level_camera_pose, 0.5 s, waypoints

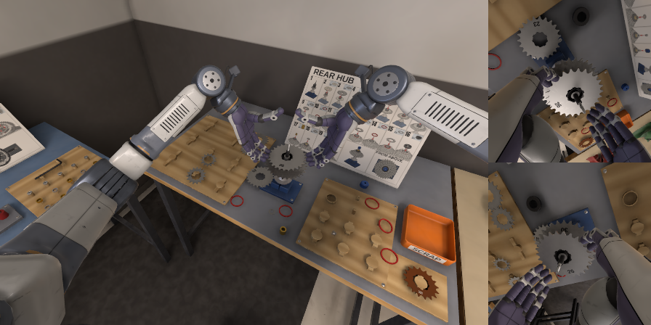R 144 372 458, -94 34 9, 35 94 7, 96, tips 15 -36 107, 21 130 106, 4 129 108, -12 131 104, -30 124 84. L 89 379 473, 93 16 -34, 11 -98 -17, 96, tips 15 37 106, 21 -130 107, 3 -131 108, -13 -131 105, -30 -124 84. Base. Head 13 45. Camera 596, 0 71 70, 100 0 0
R536593365406534509535594507096t500500500i500500500m500500500r500500500l500500500 L522595368593516466511402483096t500500500i500500500m500500500r500500500l500500500 B500500500 E500500

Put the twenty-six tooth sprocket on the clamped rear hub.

R536595364403523509524597510096t501501501i500499501m501491505l500501499 L525595367591522466516403481096t500499501i500501500m502511506l500499499
